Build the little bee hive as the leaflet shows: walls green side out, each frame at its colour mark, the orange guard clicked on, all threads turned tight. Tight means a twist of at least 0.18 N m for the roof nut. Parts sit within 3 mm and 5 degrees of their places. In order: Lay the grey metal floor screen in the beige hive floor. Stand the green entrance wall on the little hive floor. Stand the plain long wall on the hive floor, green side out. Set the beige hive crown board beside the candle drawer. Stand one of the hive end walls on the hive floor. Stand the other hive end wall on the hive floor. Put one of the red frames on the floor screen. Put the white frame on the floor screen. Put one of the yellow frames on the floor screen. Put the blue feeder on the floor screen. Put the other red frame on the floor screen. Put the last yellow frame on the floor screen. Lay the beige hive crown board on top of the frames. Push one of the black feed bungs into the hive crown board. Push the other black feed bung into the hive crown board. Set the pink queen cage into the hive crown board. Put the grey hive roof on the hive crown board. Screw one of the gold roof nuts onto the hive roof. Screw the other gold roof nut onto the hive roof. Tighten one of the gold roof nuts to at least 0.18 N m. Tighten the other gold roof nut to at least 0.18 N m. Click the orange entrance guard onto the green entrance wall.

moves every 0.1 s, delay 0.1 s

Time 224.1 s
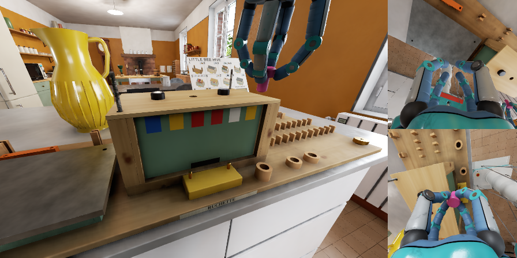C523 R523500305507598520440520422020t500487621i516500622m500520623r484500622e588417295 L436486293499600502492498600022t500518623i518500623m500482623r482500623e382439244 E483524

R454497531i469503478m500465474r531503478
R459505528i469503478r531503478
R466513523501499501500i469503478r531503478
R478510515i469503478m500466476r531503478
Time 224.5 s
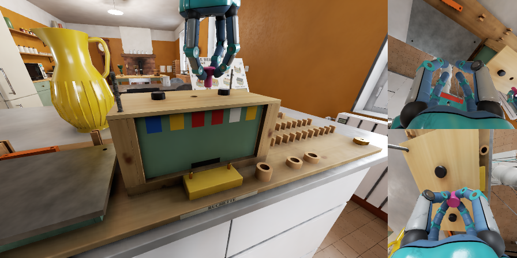C523 R505501318507598520440520422020t500487621i516500622m500520623r484500622e570420300 L436486293499600502492498600022t500518623i518500623m500482623r482500623e382439244 E483524

R489502507i469503478r531503478
Ri469503478m500465475r531503478
Ri469503478r531503478
R500499499i469503478r531503478
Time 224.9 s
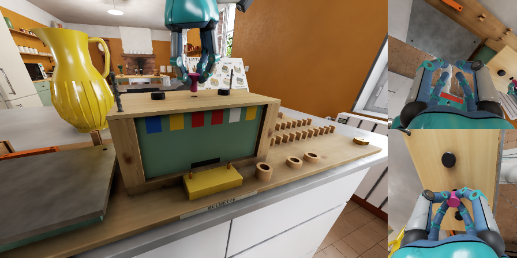C523 R500503321506598521441520422020t500487621i516500622m500520623r484500622e564423303 L436486293499600502492498600022t500518623i518500623m500482623r482500623e382439244 E483524

Ri469503478r531503478
Ri469504478r531504478
Ri469504478r531504478
Rt500517490i469504478r531504478
Ri469504478r531504478
Ri469504478r531504478
R501500500495501502500i469504478m500465474r531504478
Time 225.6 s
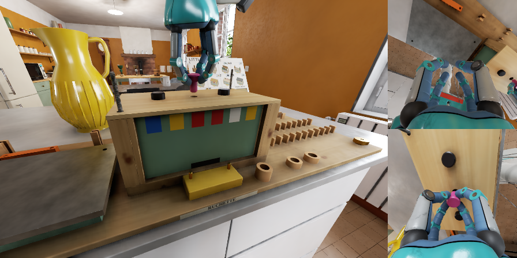C524 R500503321506598521441520422020t500487621i516500622m500519623r484500622e564423302 L436486293499600502492498600022t500518623i518500623m500482623r482500623e382439244 E483524

R502502501490501504500i469504478r531504478
R502504501490501504500i469504478r531504478
R501504500494500503500i469504478r531504478
R500504499i469504478r531504478
